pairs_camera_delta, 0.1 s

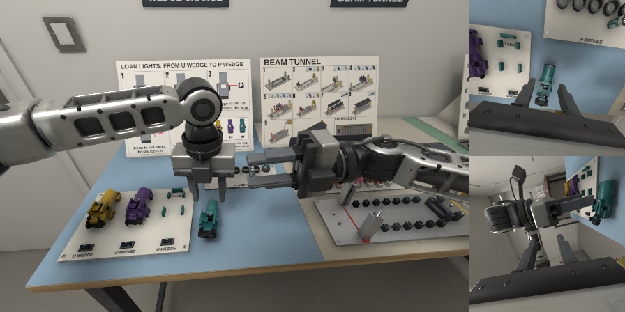R 33 26 330, -99 10 -3, 7 80 60, 40. L -55 84 429, 0 80 60, 100 2 -2, 46. Base. Camera 396, 0 -80 -59

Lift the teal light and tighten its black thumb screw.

R: position x=+0 y=+0 z=+0 | base forward=+0 left=+0 turn_left=+0.0
